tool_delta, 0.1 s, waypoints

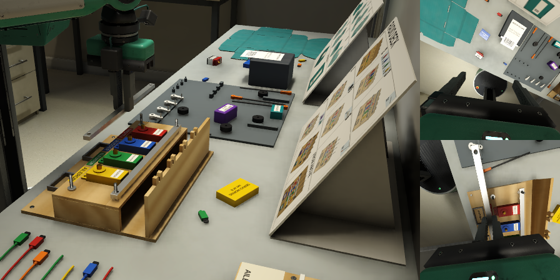R -150 322 824, 0 100 1, 96 0 -28, 11. L 35 112 1408, 0 100 0, 0 0 -100, 110. Base. Camera 431, 1 43 90, 100 -3 0

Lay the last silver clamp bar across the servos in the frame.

R420514512500498500489 L500500500500500500500 B500500500
